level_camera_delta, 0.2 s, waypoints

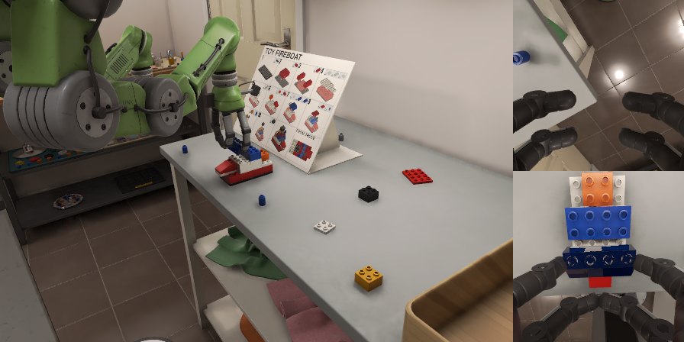R -90 369 922, -1 100 -1, 49 0 -87, 57, tips 18 -35 147, 18 38 147, -18 7 140, -18 -7 140. L -350 393 1160, 0 100 0, -100 0 4, 37, tips 18 26 130, 18 -26 131, -18 -26 130, -18 26 131. Base. Camera 469, -3 44 90, 100 7 0

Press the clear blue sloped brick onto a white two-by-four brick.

R502522502500500500485t501526493i498463489m500498499r500502499 L500500500500500500499t500500499i500502499m500501499r500500499 B500499500
